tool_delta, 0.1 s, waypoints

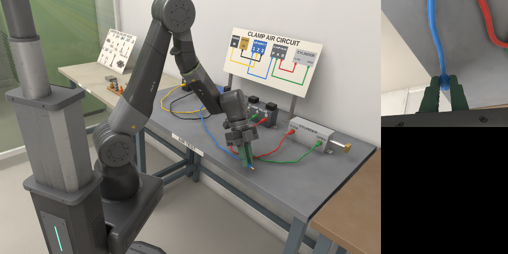R 227 566 785, 26 85 -45, 86 0 50, 14. Base. Camera 603, 2 48 88, 100 -4 0

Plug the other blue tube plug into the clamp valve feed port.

R493508464500500500486 B500500500
